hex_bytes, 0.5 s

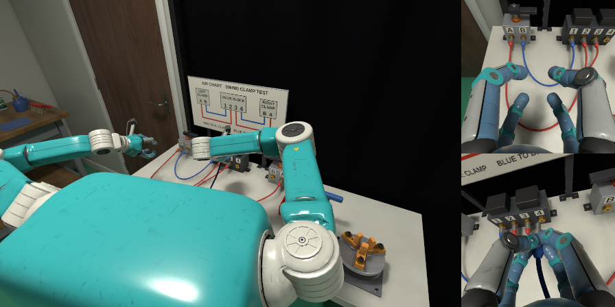R -31 519 793, 33 56 76, 22 73 -64, 4, tips 0 -2 120, 5 0 122, 0 15 122, -15 0 122. L -346 503 822, 44 55 71, 79 -61 -3, 37, tips 0 25 123, 25 0 123, 0 -25 123, -25 0 123. Base. Camera 719, -2 55 83, 100 4 0

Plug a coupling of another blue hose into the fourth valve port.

640AA5C16867745863FFF8007CE85882580088C8008338807CE80D880800800800800800800B4F800800800800800800800800800800800800800800800
